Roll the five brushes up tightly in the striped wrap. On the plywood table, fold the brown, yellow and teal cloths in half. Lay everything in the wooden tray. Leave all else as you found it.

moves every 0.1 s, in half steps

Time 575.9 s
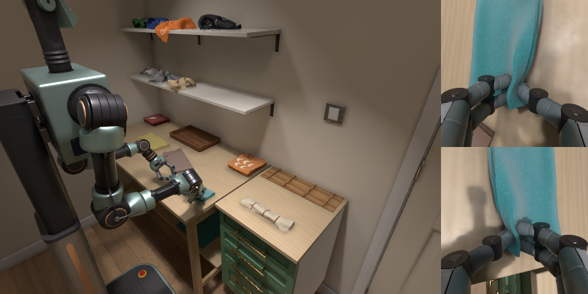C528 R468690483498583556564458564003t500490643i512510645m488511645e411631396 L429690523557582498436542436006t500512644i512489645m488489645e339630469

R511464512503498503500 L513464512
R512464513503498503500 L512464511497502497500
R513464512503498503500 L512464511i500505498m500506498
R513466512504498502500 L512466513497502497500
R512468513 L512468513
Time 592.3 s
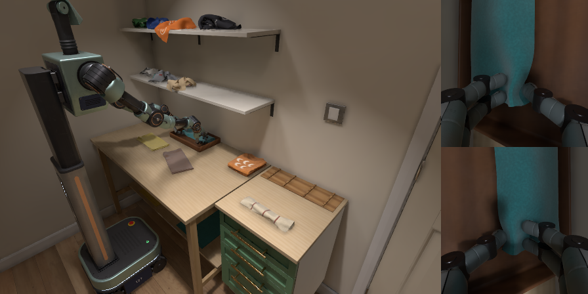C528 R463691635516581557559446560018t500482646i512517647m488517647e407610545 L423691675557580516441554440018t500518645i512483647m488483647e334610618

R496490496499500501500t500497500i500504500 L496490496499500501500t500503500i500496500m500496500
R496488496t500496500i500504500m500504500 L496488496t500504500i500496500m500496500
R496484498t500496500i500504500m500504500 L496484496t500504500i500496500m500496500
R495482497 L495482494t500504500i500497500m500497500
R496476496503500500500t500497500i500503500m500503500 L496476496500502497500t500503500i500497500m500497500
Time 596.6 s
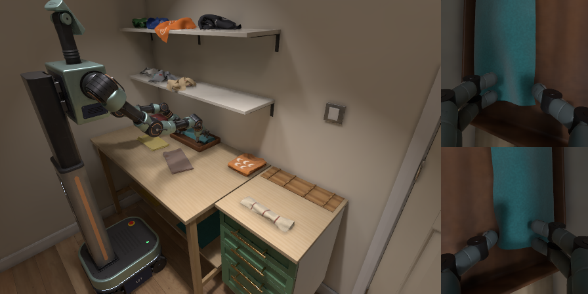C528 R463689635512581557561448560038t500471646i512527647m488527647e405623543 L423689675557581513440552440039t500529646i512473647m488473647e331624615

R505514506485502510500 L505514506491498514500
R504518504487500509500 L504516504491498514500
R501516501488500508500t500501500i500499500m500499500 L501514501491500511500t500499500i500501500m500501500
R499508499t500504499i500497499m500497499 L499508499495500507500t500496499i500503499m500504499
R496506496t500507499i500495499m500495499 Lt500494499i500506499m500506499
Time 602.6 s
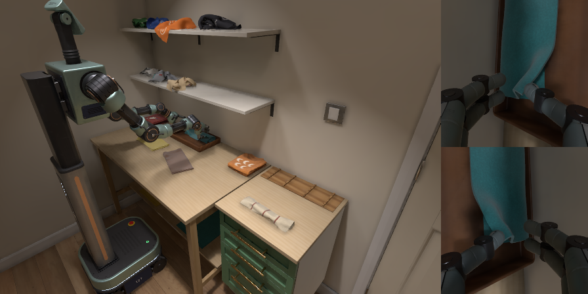C528 R466680638522568570551431551023t500479645i512520647m488520646e401628538 L425680678571567522450569448023t500521646i512481647m488480647e326629611

R493492493t500495500i500505500m500505500 L495490494500500503500t500505500i500494500m500495500
R492492491499500501500t500496500i500505500m500505500 L492492491t500503500i500496500
R487492488499500501500t500495500i500505500m500505500 L489494488499500501500t500505500i500494500m500494500
R484494485497500503500i500504500m500504500 L484494485497500503500i500496500m500496500
R481494482t500496500i500504500m500504500 L481494482497500503500t500505500i500495500m500496500
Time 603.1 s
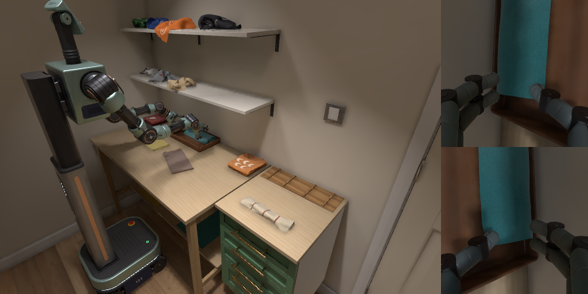C528 R463679635521570569552433552036t500473645i512526647m488526646e398630536 L423679675569569521448567448035t500527646i512474647m488474647e324631609

R483494481497500503500t500497500i500503500m500503500 L480494480497500503500m500497500
R480494480498500504500 L481494479497500503500i500497500m500497500
R481494482498500504500 L483496481497500503500
R487496485497500503500i500501500m500501500 L487496485
R492498491 L492496491499502501500
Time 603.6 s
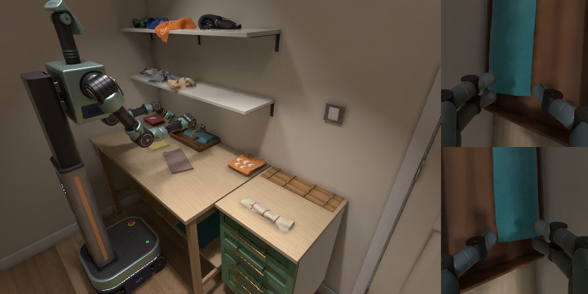C528 R459678631519572567554436554041t500470645i512529647m488529646e394633533 L418678670567571519447565446041t500530646i512471647m488471647e321634605

R495498497 L496498496
hold
R499498499
hold
L499496499
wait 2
R501498499 L500498500
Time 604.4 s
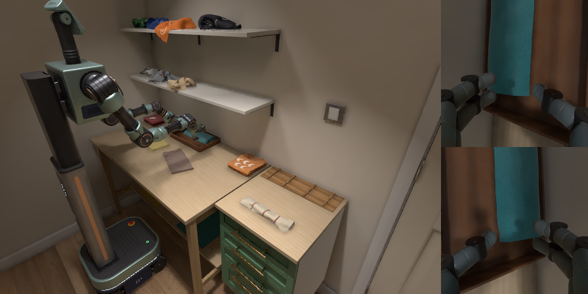C528 R458678631519572567554436554041t500470645i512529647m488529646e394633532 L418678670567572518446565446042t500530646i512471647m488471647e321634605

hold
hold
hold
R500498503 L503496500
R501500507i500499500 L508498500t500499500i500501500m500501500
R503502516500498500500t500504499i500497499m500497499 L517502504i500502500
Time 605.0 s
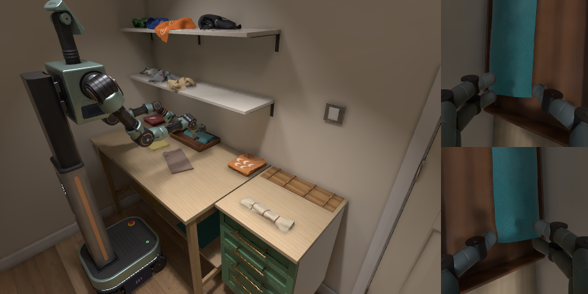C528 R459678632519572567554436554041t500470645i512529647m488529646e395633533 L420678671567572518446565446041t500529646i512471647m488471647e322633605

R506504522501498501500t500502500i500497500m500497500 L524506506499500499500i500501500
R508506525t500502500m500498500 L525506507t500496499i500503499m500504499
R509510522t500502501i500498501m500498501 L525508507t500497500i500503500m500504500
R507510520t500502500i500498500m500499500 L524510508500502500500t500497499m500503499
R509510519t500506499i500495499m500496499 L519512510t500498500i500502500m500503500
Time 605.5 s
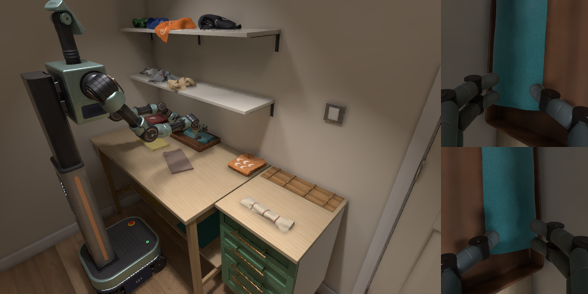C528 R462681638517572567554436554034t500474645i512525647m488526646e399629538 L427681673568571517446565446034t500526645i512475647m488475646e327629610

R512514516t500501500i500498500m500499500 L516514512t500498500
R513516515t500503499i500497499m500497499 L515516514t500495499i500504499m500504499
R512518513t500501501i500499500m500498501 L513518512t500500501i500501500m500500501
R511520509t500501500i500498500m500499500 L509520510t500497500i500503500m500502500
R507524505500498500500t500504499i500496499m500497499 L505522506t500499501m500502501
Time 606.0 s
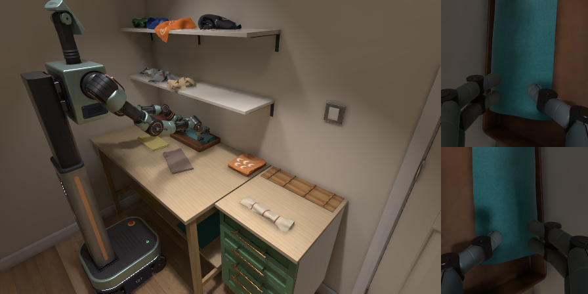C528 R465687643517572568554436554028t500477645i512522646m488523646e405623544 L431687677568571517446564446028t500523645i512477646m488478647e333622616

R504524502t500500501i500501500m500500501 L503522503499500501500t500498500m500502500
R501516501499500501500t500503500i500499500m500498500 L500516500t500495498i500504499m500505499
R499508499t500500501m500499501 L499508499499500501500t500499500i500501500m500501500
R496502498499500501500t500502499i500498500 Lt500496499i500502500m500503499
Rt500505498i500495499m500496499 Lt500502501i500500501m500499500
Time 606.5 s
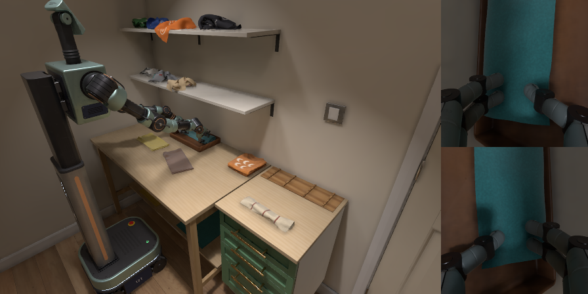C528 R466691643516573567555437555023t500480645i512520646m488521647e409618547 L432691678567572516445563445021t500519645i512480646m488481646e336618620

Rt500499501i500500501m500499500 L497498497t500502501
R497496497t500497501
Ri500502501
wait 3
L496498496
R496496496 Lt500502501
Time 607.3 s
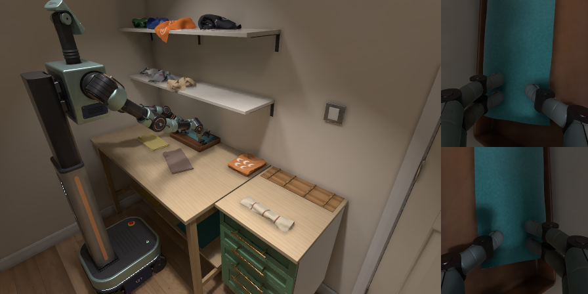C528 R466691643516573567555437555024t500479645i512520647m488520647e409618547 L432691678567572516445563445023t500520645i512480647m488480646e336618620

Rt500499501
hold
R497496500 Lt500502500
hold
L497498497
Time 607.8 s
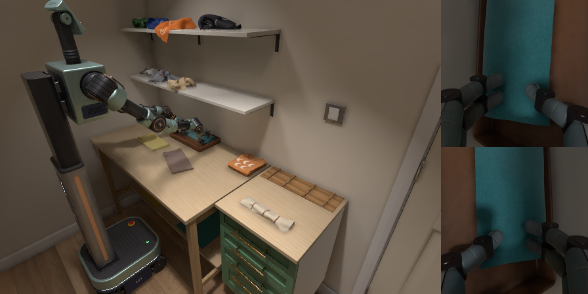C528 R466691643516573567555437555024t500478646i512520647m488520647e409618547 L431691677567572516445563445024t500521645i512480647m488480646e336618620

R497500497 L497500497t500502500
R495502494500500503500 L495502494499500501500
R492502491497500505500 L492502491496500504500
R487500488494500505500t500500499 L488500487494500505500
R485498486493500507500 L488498487493500507500t500503501
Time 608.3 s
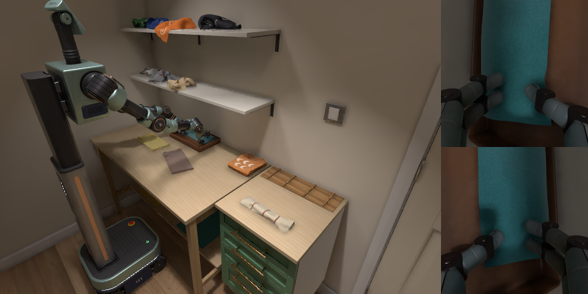C528 R465692642514575565557440557023t500480646i512520647m488520647e409619546 L430692676565574514444561444023t500520645i512480647m488480646e335619619

R485498486493500507500t500499500 L485498486491500508500
R488496487493500507500 L487496488493500507500t500503501
R487498485491500508500 L485498486494500508500
R488498487492500509500 L485498486492500509500
R488498489494500508500 L489498488493500507500
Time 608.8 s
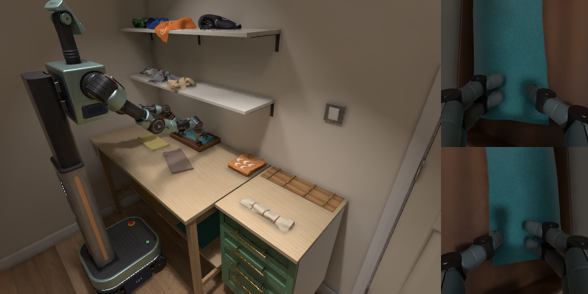C528 R461692639508580559561449561024t500479645i512520647m488520647e408620545 L427692673559580509439552440024t500521645i512480647m488480646e334620618

R493496493496500504500 L492498491496500504500m500500501
R495498494 L495498494497500503500
Lt500502501
hold
Lm500499500
hold
R499492499t500499500 L497494497m500498500
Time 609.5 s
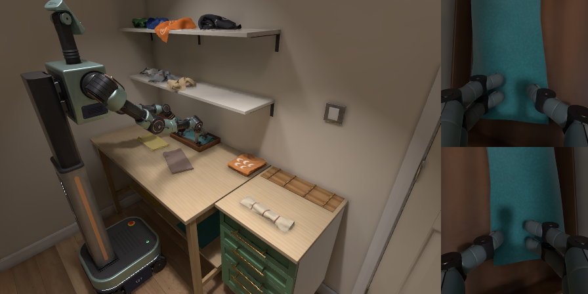C528 R460692638507581558562451562024t500479645i512520647m488520647e408620545 L426692672558581507438549438024t500522646i512480647m488481647e335620618

R497486497t500498500 L497486497
R496474496501500499500t500498500i500502500m500502500 L496474498503500497500t500503500i500499500m500497500
R498458494506500498500 L493458498503502495500
R498454483509498498500t500498500i500503500m500503500 L483454499502504490500i500497500m500498500
R502458469514494498500 L469458501501504486500
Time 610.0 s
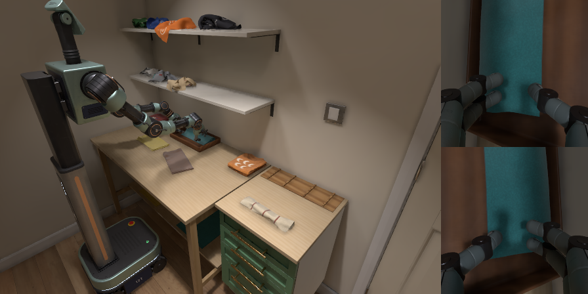C528 R460685636507579560561448560028t500477645i512522647m488522647e404625541 L425685672561579507439552440029t500524646i512479647m488478647e330625615

R502466460517492498500t500498500i500502500m500502500 L459466502501506483500i500497500m500498500
R505472455517492498500 L456470505502508482500m500499500
R507476454517492498500t500498500i500502500m500502500 L454476509502508482500t500501500i500498500m500498500
R510480451517492498500 L453480510501508483500
R513480451517492501500t500498500i500502500m500502500 L451480511499508484500t500502500i500498500m500498500
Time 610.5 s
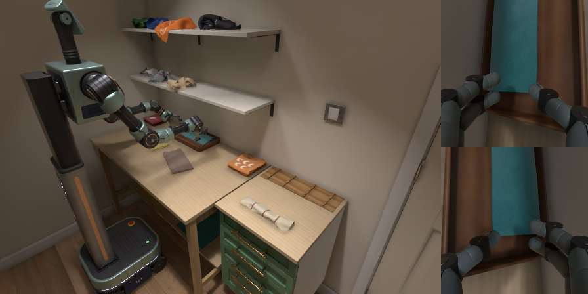C528 R462678626504570571556439556032t500475645i512524647m488524647e403633526 L414678673572569504444561444032t500525646i512476647m488476647e315632614

R514480453515492502500 L453480513499508484500
R516482451514490501500i500502500m500502500 L452484516498510486500t500502500m500498500
R517484450514490501500t500499500m500501500 L452484518498510486500
R517488453513490502500t500499500m500501500 L452486518498510489500i500499500
R520488453511490503500t500499500m500501500 L451488520498510489500
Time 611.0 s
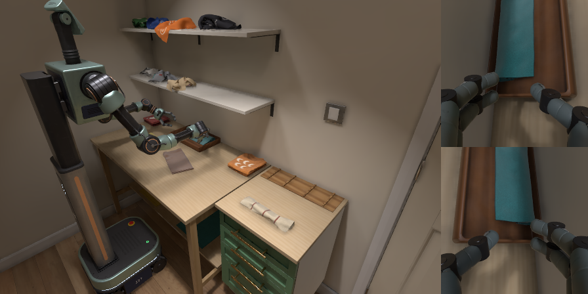C528 R467673612496559581552432552036t500473646i512527647m488526647e409634512 L400673678581559496448568448037t500527646i512474647m488473647e302633619

R521490452510490505500t500499500i500501500 L452490521496510490500t500501500i500498500m500499500
R521492452510492505500t500499500m500501500 L452492521495508491500
R523494453510492505500t500499500m500501500 L453492523495508491500t500501500
R524496455510490505500 L453496523495510491500
R522494462508492503500 L460496522496508493500
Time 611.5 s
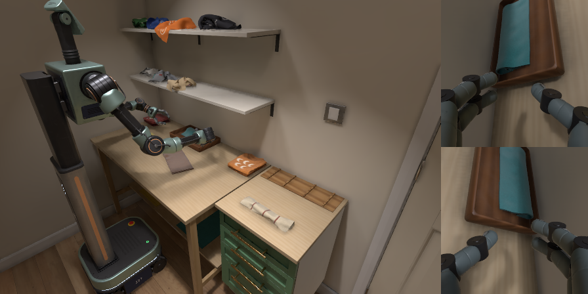C528 R473671599487551585551430550039t500471646i512527647m488527647e417631503 L388671684585551487450570450039t500528646i512472647m488473647e293630627

R513496472504494502500 L474496515498506494500
R505498485501496501500 L487496506
R502498493 L493498501
hold
hold
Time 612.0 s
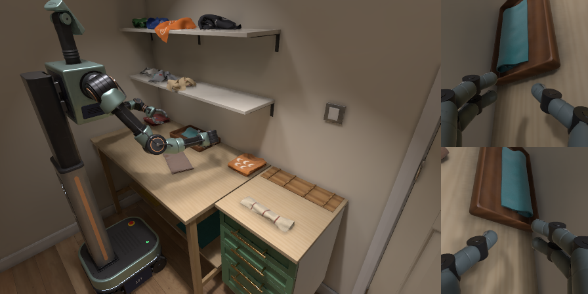C528 R475671596484549586550429550039t500471646i512527647m488528647e419629502 L384671687586549484450571450039t500528646i512472647m488473647e292628630

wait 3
R500500500 L500500500
hold
hold
R497498500
hold
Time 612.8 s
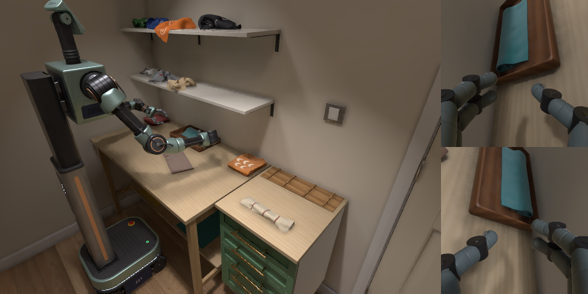C528 R475671596484549586550429550039t500471646i512527647m488528647e419629502 L384672687586549484450571450039t500528646i512472647m488473647e292628630

L500496497
R494496505501502499500 L506496495
R488494513500504497500 L512496489503498500500
R480492529499506493500 L525492483508494500500
R473490542499508490500 L537490475511492501500
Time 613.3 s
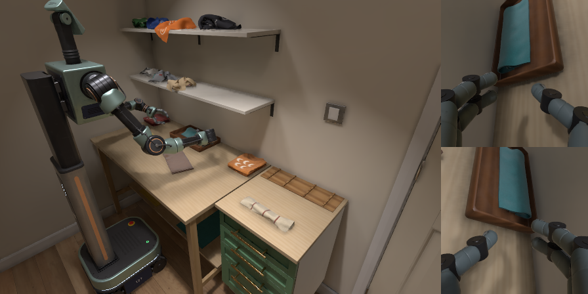C528 R473670600487550586549428549039t500471646i512527647m488528647e416631503 L388671685586550487451572451039t500528646i512472647m488473647e292630627

R472490547498510489500 L544488474511490501500
R472488549498510489500 L545488476510488502500i500501500
R473488548498510489500 L547488477511488503500
R474488550496512490500 L548488476511488503500
R476488551495514488500 L548488476511488503500
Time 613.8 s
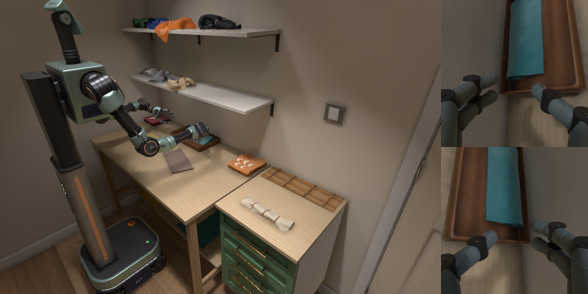C528 R466668613501552585547424546039t500471646i512527647m488528647e406635510 L400668679585552501454576454039t500528646i512473647m488473647e298634618

R476488551495512488500t500501500i500499500m500499500 L547488477511488503500t500499500m500501500
R476488551495512488500 L551488479511486506500
R480488553494514490500 L554490479509484508500
R483490553492516491500 L553488482509484508500
R484490552492516491500 L551490482509486508500
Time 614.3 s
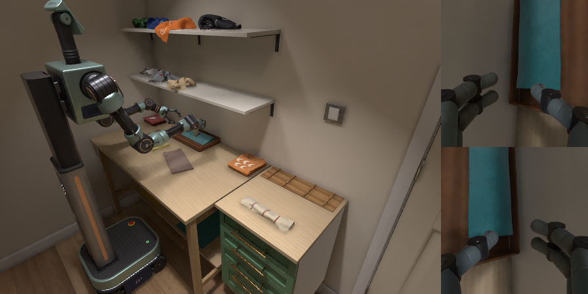C528 R461666628517556581545423545037t500472646i512527647m488527647e395636524 L414666674581556517456578455037t500528646i512473647m488473647e311636607

R488490538493512493500 L538490488508488506500
R492492521496508496500 L520492493505492503500
R494496508 L509494495
hold
hold
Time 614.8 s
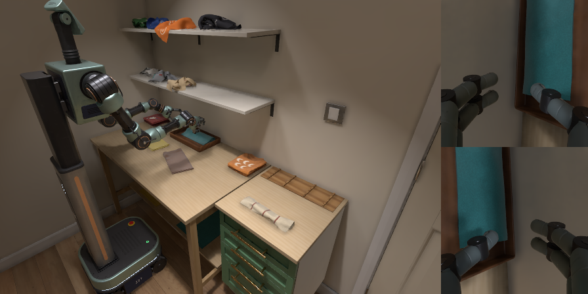C528 R460665634524558578545422544037t500472646i512527647m488527647e391635530 L420665673578557524456578456037t500528646i512473647m488473647e317635603

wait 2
L499500499
R499506499e501508501 L499508499e504508502
R499522499e501524501 L499522499e504522502
R499538499e501536501 L499538499e503536503
R499548499e501542501 L499548499e501540501
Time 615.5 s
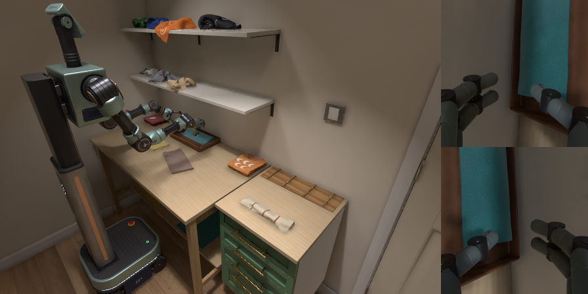C528 R459670634524558578545422544037t500472646i512527647m488527647e391640530 L420670673578558524456578456037t500528646i512473647m488473647e317640603

R499548499e501540501 L499546499e501540501
R499542499e501540501 L499540499e501538501
R499536499e501540501 L497536497e503538503
R499536499e501540501 L499536499e503540503
R499528499e501540501 L499530499e504540502
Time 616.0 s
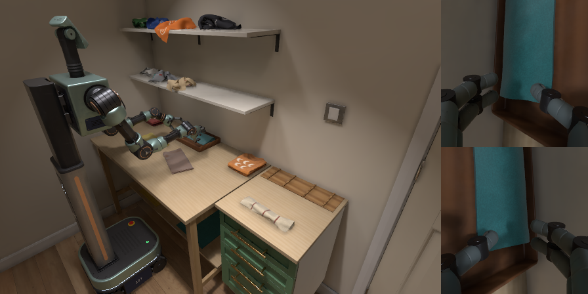C528 R459682634524558578545422544037t500472646i512527647m488527647e391651530 L420682673578557524456578456037t500528646i512473647m488473647e317651603

R499512499e500526503 L499514499e504526502
hold
L499496499
hold
hold
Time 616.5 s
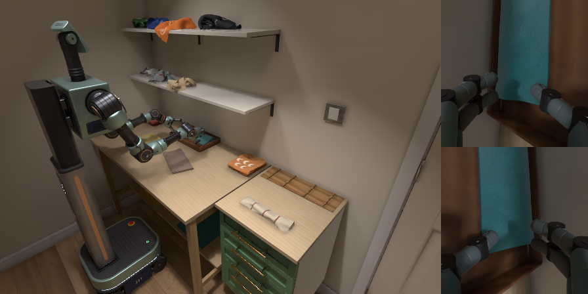C528 R459684634524558578545422544037t500472646i512527647m488527647e391654530 L420684673578557524456578456037t500528646i512473647m488473647e317655603

R501500499497500500500 L499500499498500504500
R501500499494502502500 L499500499495498507500i500501500
R501502499488502508500 L500502500491498511500
R501504499485502510500 L499504501489498515500
R503506500484502512500 L500504503489498518500
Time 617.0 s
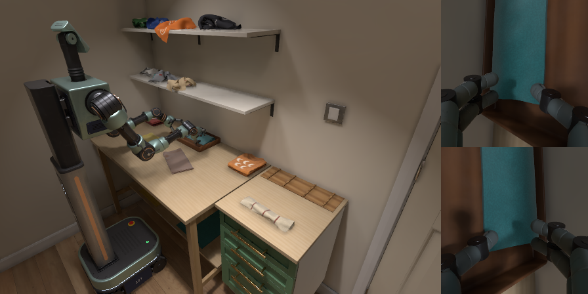C528 R460685633522564574548427549037t500472646i512527647m488527647e393653533 L420685673574563522452573452037t500528646i512474647m488474647e320653605

R501506501484502515500 L500506500488498519500
R503506500482502513500 L501506501486496518500
R503508500482502513500 L501506501486496518500
R501508501482502513500 L501508499486498518500
R501508501482502513500 L501508499486500518500
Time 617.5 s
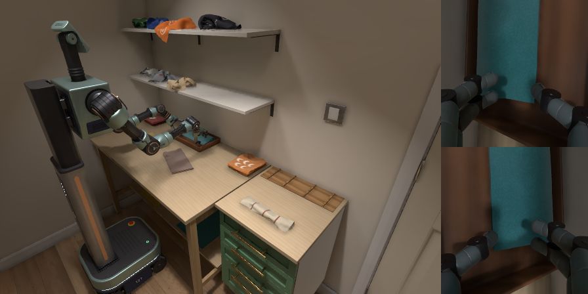C528 R461688634514578560558444559037t500472646i512527647m488527647e399647539 L421688673560578514441556441037t500528646i512474647m488474647e327648610

R501508501484502512500 L501508501486498518500
R503510503485502513500t500499500i500501500m500501500 L503510503486498518500
R503510503484502515500 L503512503486500518500
R503512503482502513500 L503512503486500518500
R503512503484500512500 L503512503486498518500
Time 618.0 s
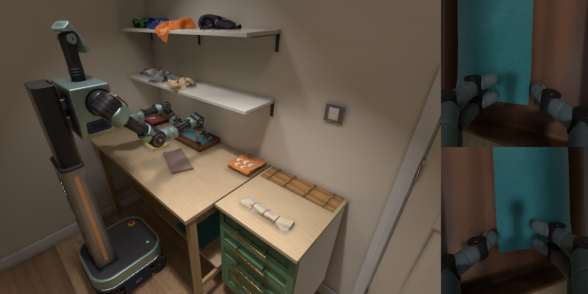C528 R462692635505588547566462565039t500472646i512527647m488527647e407639546 L421692674546589504434537435037t500528646i512474647m488474647e335639618

R503512503487500512500 L503512503486498518500
R503508500490500509500 L501508501489500512500
R501508499491500505500 L500508500494500508500
Lt500501500
hold
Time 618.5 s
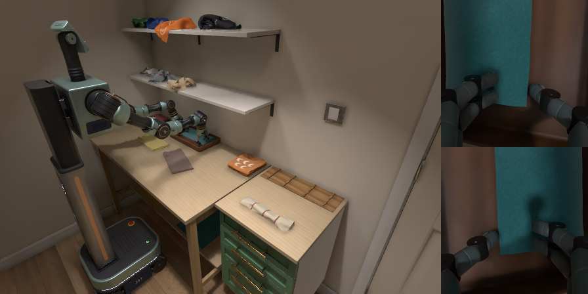C528 R462694635498592539568473568038t500472645i512527647m488528647e413631552 L422694675537593496432524431036t500526645i512474647m488473647e341630625

L499506499
hold
Rm500499500 Li500501500m500501500
R501504499t500499501
R501504499501500499500i500499500 L500504500501500499500t500498501i500503500m500503500
R503502500t500503500i500496499m500497499 L500502500503500497500t500497500i500503499m500503499
R503502500503500497500t500506499i500494499m500495499 L501500501503500495500t500494499i500505499m500505499
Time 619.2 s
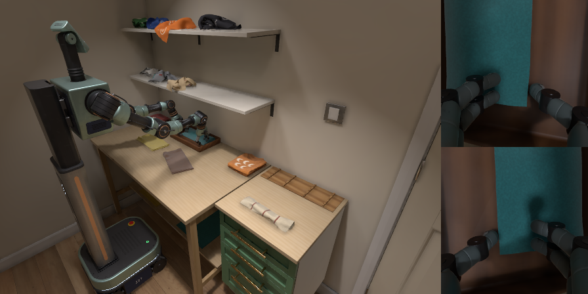C528 R462694635498592539568473568036t500473645i512525647m488526646e413631552 L422694675537593497432525431033t500526646i512476647m488476646e341630624

R504502502504500496500t500509498i500493498m500493499 L501502501505500493500t500491497i500507498m500507498
R501500501506500495500t500506499i500495499m500496499 L501500501506500495500t500494498i500504499m500505499
R500498500505500493500t500507498i500494499m500494499 L500498500507500493500t500495499i500504499m500505499
R499498499506500492500t500503500i500497500m500497500 L499496499507500493500t500498500i500502500m500502500
R499496499507500493500t500500501i500499500m500499500 L497496497507500493500t500498500i500502500m500502500
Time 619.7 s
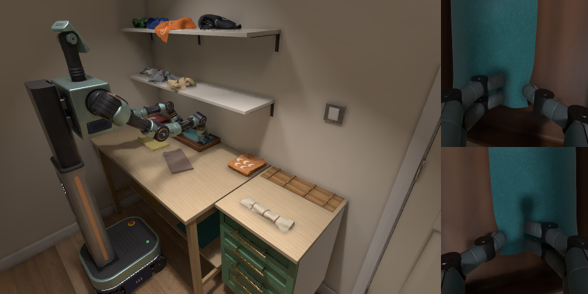C528 R463694636503590543566466567019t500482644i512518645m488519645e411634550 L423694676542591502433533433019t500518643i512482645m488482645e338634622

R499498499507500493500t500499501i500500501m500500501 L500498497507500493500t500498500i500502500m500502500
R500498500507500493500t500500501i500499500m500499500 L499500499506500492500t500498500i500502500m500503500
R499500499507500493500t500501500 L499498499506500492500t500498500i500503500
R500498500509500492500t500502500i500498500m500498500 L499498499509500492500t500498500m500503500
R500500500508500491500i500498500m500498500 L499498499509500492500t500497500i500503500
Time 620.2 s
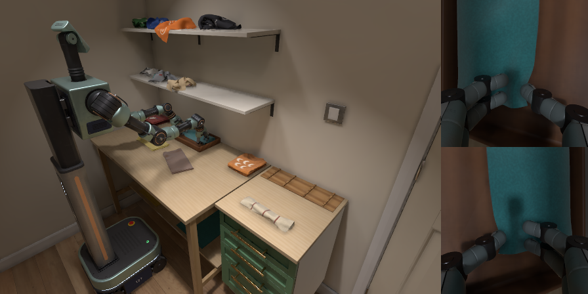C528 R464694636508587549564457564018t500482644i512517646m488518646e407639547 L423694675549587508436542436013t500515643i512486645m488485645e335639618

R499500499508500491500 L497500497509500492500m500503500
R497500500509500492500t500501500 L499498499510500491500t500497499i500503499m500503499
R499500499507500493500t500502500i500498500m500498500 L497498497506500492500t500497499i500503499m500503499
R499500499504500496500 L499498499503500495500t500497499m500503499
Li500502500
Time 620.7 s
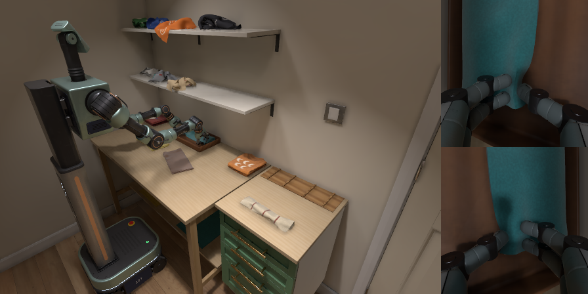C528 R464694636513583554561450562014t500484644i512515646m488516646e404642544 L423694675554583513439549438006t500511643i512489644m488488645e332643614

Rt500501500i500499500m500499500 Lt500498500i500502500m500502500
Ri500499500m500499500 Lt500498500m500502500
Lt500498500i500502500m500502500
Rt500501500i500499500m500499500 Lt500497500i500502500m500503500
Rm500499500 Lt500497499
R500496500i500499500 Lt500497499i500502499m500504499
Rm500499500 L499496499t500499500i500501500m500502499
R501496501i500499500 L500496500t500503501i500497501m500498500
